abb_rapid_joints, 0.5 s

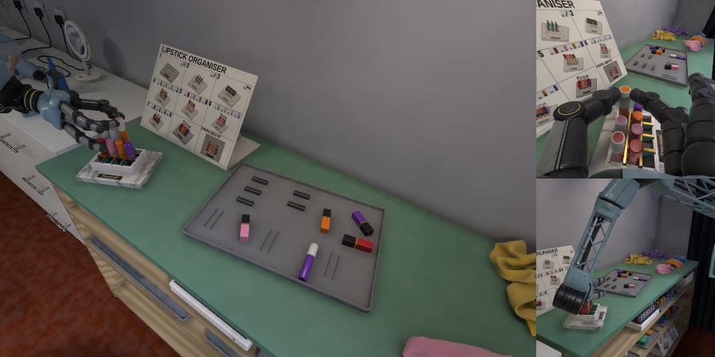R joints -40 67 8 90 106 -91 69, 677 261 156, 45 -86 -22, -89 -47 0, 12, tips 0 -19 175, 30 99 175, 0 16 177, -30 96 176. Torso joints 643. Camera 224 -422 581, 70 30 -65, 45 -89 8
MoveAbsJ [-40.0,66.9,7.7,89.5,106.1,-90.6,68.8], vmax, fine, tool0;
g_MoveTo 11.9;
Set_thumb [0.0,-19.3,175.2];
Set_index [30.3,99.0,175.1];
Set_middle [0.0,15.9,177.1];
Set_ring [-30.3,95.8,176.0];
Set_torso [642.6];

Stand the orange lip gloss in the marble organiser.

MoveAbsJ [-40.0,69.9,7.6,87.8,105.5,-89.6,69.8], vmax, fine, tool0;
g_MoveTo 0.6;
Set_thumb [0.0,-9.0,171.5];
Set_index [30.3,98.9,175.2];
Set_middle [0.0,0.7,171.0];
Set_ring [-30.3,95.4,176.2];
